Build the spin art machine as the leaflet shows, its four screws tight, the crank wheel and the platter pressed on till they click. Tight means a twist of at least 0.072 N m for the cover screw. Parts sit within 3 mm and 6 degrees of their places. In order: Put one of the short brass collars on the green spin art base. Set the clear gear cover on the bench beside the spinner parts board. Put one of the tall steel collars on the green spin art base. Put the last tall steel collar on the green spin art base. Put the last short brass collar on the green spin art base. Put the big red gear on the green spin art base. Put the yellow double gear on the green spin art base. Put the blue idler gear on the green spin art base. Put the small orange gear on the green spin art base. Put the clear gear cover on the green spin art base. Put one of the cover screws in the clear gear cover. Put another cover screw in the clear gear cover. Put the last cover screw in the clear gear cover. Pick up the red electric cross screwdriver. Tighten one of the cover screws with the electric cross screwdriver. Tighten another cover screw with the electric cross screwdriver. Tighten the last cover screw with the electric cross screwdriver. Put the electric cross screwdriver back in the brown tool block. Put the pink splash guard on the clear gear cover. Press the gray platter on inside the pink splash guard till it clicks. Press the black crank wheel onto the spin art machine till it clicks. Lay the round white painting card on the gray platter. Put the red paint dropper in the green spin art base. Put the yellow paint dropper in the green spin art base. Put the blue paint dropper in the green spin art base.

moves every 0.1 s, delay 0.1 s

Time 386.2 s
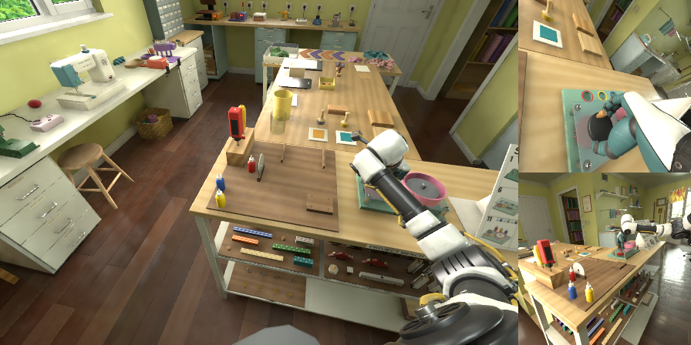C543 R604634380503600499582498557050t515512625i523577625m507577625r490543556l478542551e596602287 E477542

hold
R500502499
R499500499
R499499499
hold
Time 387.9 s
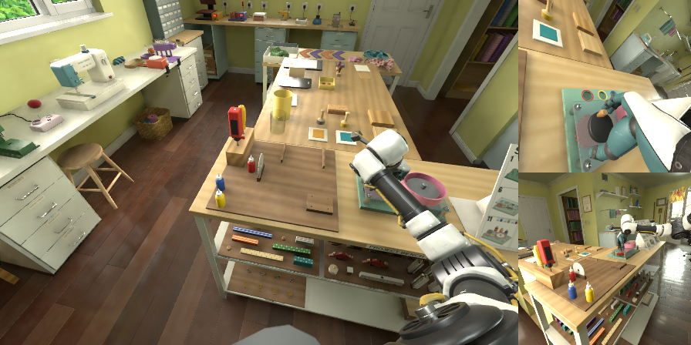C543 R604634380503600499582498557074t515501625i523590626m507591625r490540559l478540554e596602287 E477542

Rl501499504
Rr500501503l500501503
Rr500500502l500500501
Rl500500501
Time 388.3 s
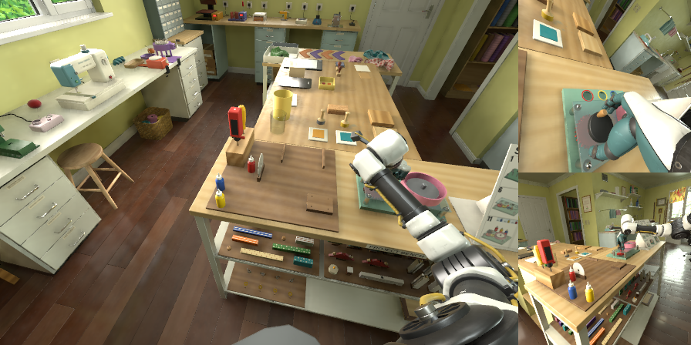C543 R604634380503600499582498557073t515503625i523591626m506591625r490541565l478539559e596602287 E477542

R499495499r500499501
R499479499r500499501
R499464499
R500470499
hold
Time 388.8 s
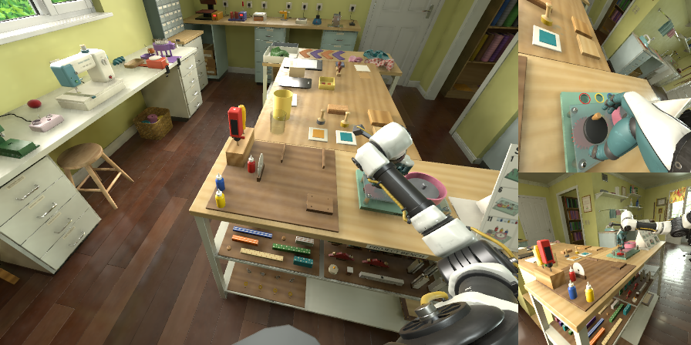C543 R604627380503600499582498557073t515503625i523591626m506591625r490540566l478539560e598598288 E477542

hold
R499498500
hold
hold
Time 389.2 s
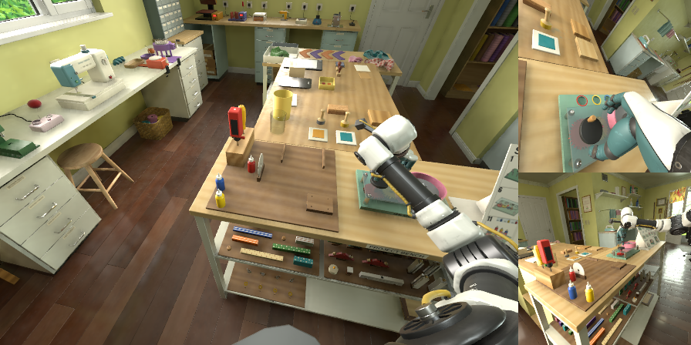C543 R604624380503600499582498557073t515503625i523591626m506591625r490540566l478539560e599597288 E477542

Rm500499500
Rt500497500i498504500m499487497
Rt500491500i495510500m499465482
Rt500487499i494512499m500460463
Rt500489498i494509498m501470455
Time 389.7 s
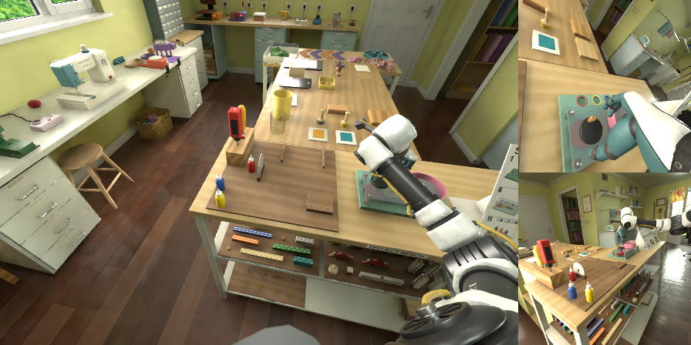C543 R604624380503600499582498557071t515499625i521596626m505573620r490540566l478539560e599597288 E477542

hold
Ri498502499
Rm500500496
hold
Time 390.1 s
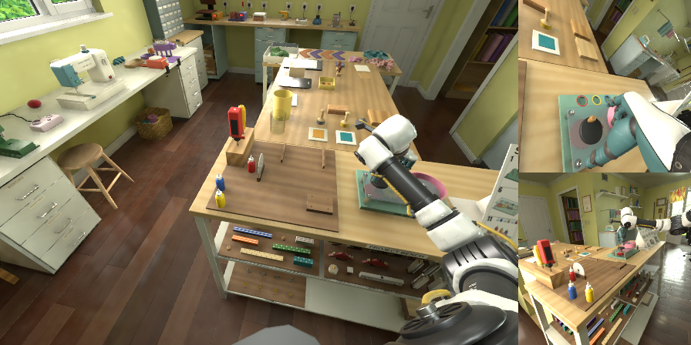C543 R604624380503600499582498557071t515488623i515605624m506543576r490540566l478539560e599597288 E477542

hold
R481499509503496505500
R463500519507492510500
R454501524509490513500
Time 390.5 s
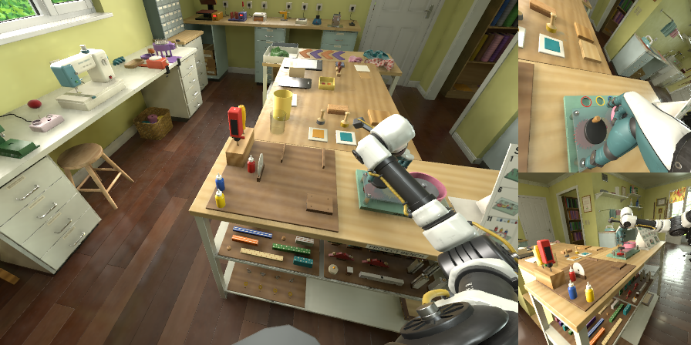C543 R599625382498600502580501560071t515488623i515604624m506544574r490540566l478539560e597598289 E477542

R454501524509490513500
R455501524509491513500
R455501524509491514500
R456501524509490514500
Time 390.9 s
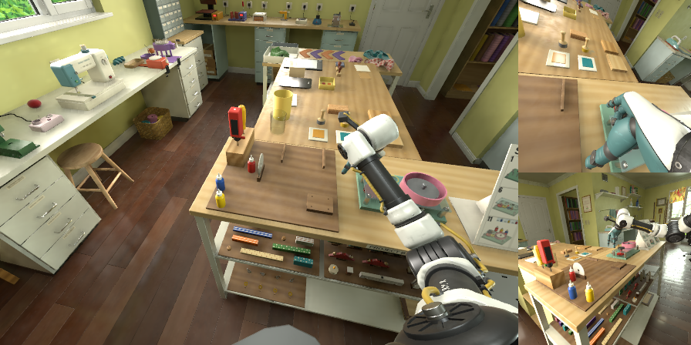C543 R580626393479597513570506571071t515488623i515604624m506544574r490540566l478539560e588605293 E477542

R455501523509490513500
R454501520509491513500
R454501516509491513500
R453501511509491513500
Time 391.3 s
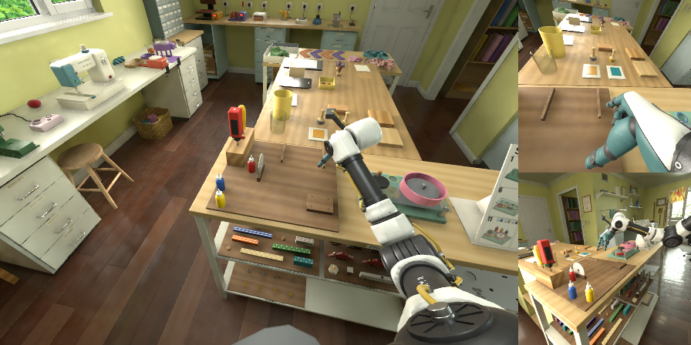C543 R560626403459589520558509581071t515488623i515604624m506544574r490540566l478539560e577610297 E477542

R451502506509491513500
R449501503509490514500
R448502501509490514500
R449502500509491513500
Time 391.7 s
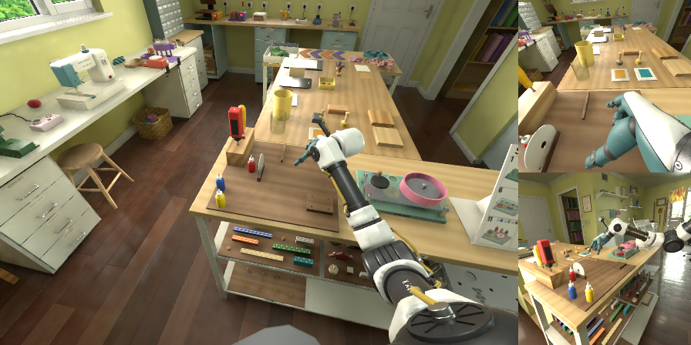C543 R539627407440576523544508589071t515488623i515604624m506544574r490540566l478539560e569615297 E477542

R449502500509491513500
R449502501509491514500
R450503501509491513500
R455506500508492512500
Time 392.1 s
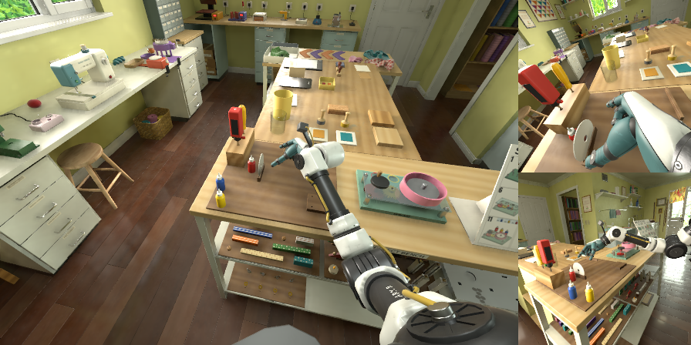C543 R517628408424560523531504595071t515488623i515604624m506544574r490540566l478539560e559620295 E477542

R464508500506493510500
R479513499504496506500
R492515499
R499511498
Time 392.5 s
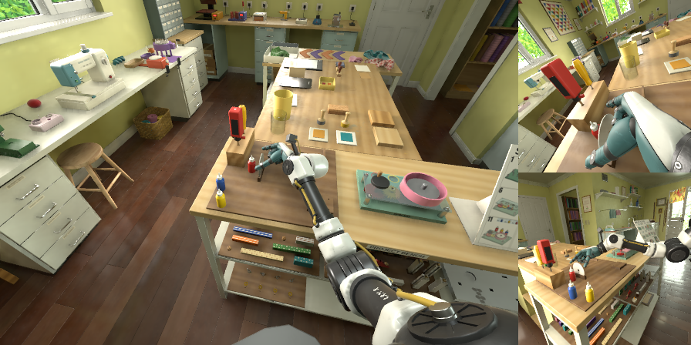C543 R505633408415549520523499597071t515488623i515604624m506544574r490540566l478539560e551622295 E477542

hold
hold
hold
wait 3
R499503500499500498500
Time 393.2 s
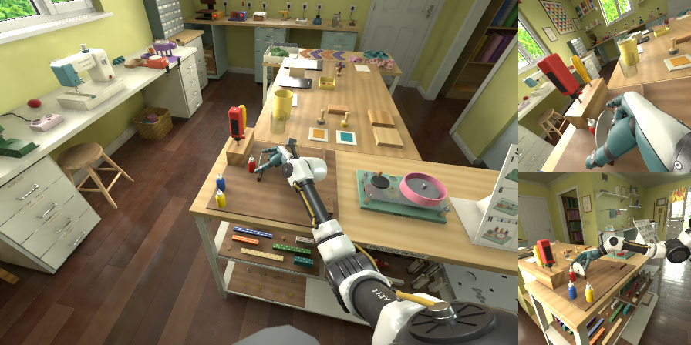C543 R505635408415549520523499597071t515488623i515604624m506544574r490540566l478539560e551623294 E477542

R499508501499500497500
R498509501500500497500
R499508500500500498500
R499507499
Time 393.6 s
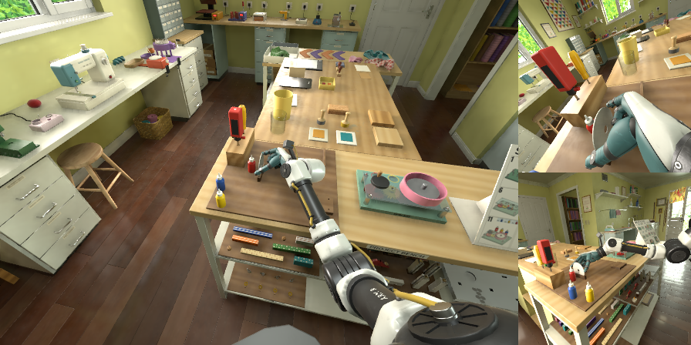C543 R505639409417552520523499597071t515488623i515604624m506544574r490540566l478539560e549622295 E477542

R500506498
R500503498
hold
hold
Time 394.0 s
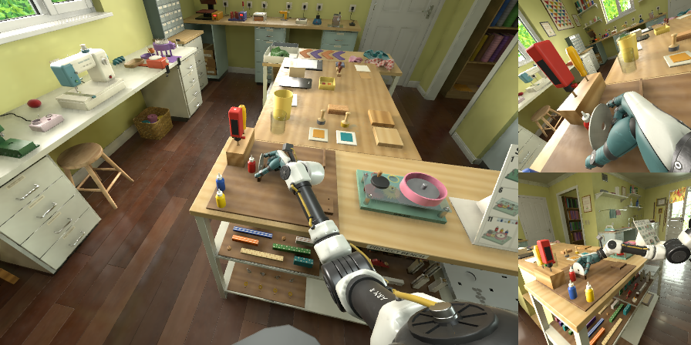C543 R505641409417553520523499597071t515488623i515604624m506544574r490540566l478539560e549623295 E477542

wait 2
Rt500510501i500495501
hold
Rt500509501i500495500
Rt500504501i500501500
Rt500508502i500496501m500500498r500500498l501501498
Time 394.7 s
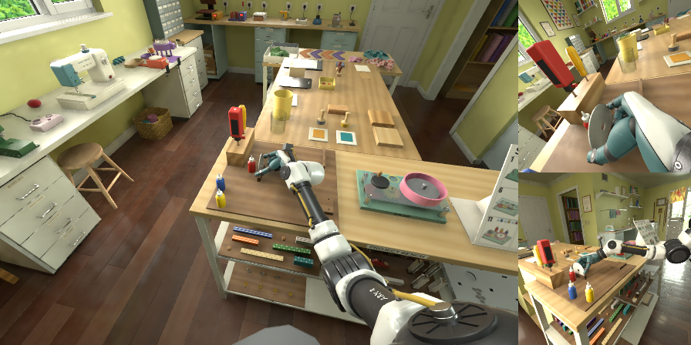C543 R505641409417553520523499597061t515495624i515598626m506544574r490540566l478539560e549623295 E477542

Rt500509502m500500497r500500497
Ri500494501m500500497r500500497l501500497
Rm500500497r500500497l500500497
Rm500500497r500500497
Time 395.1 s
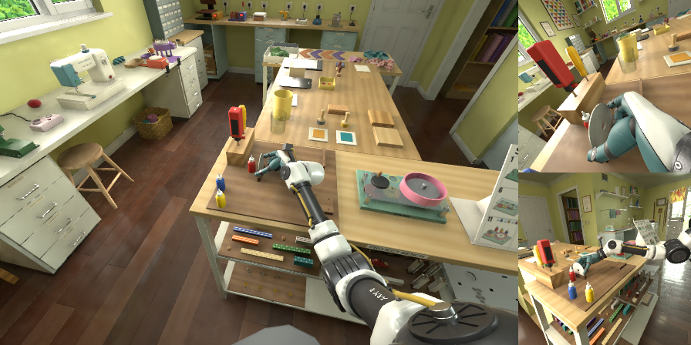C543 R505641409417553520523500597059t515497625i515599626m506544571r490540563l479540558e549623295 E477542

Rm500500497r500500497l500500498
Rm500500497r500500497l500501498
hold
R499493499m500500497r500501498l500501498
R499485499
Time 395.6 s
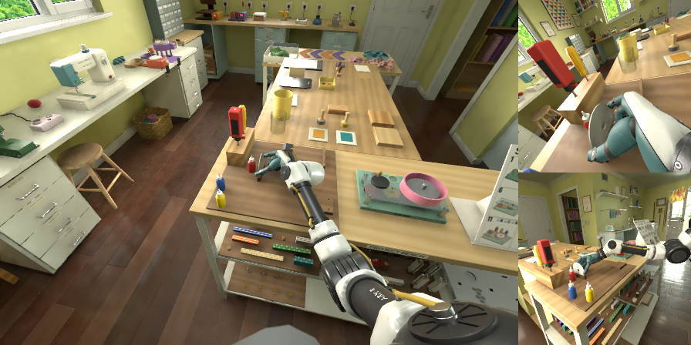C543 R505641409417553520523500597059t515497625i515598626m506544566r490540559l479541554e549623295 E477542

R499471499
R500459499i500494502r499502499
R507454497
R515456494499500499500
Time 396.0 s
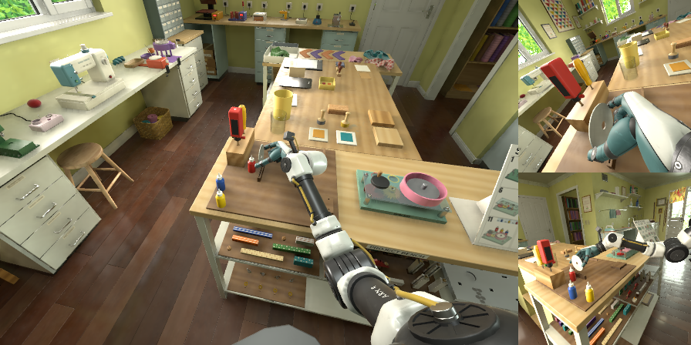C543 R505629409417553520523499597059t515498625i515599626m506544565r490542557l478541552e550622296 E477542

R524468491496502494500
R532482490493504488500
R540493488492505485500
R545496486492505484500
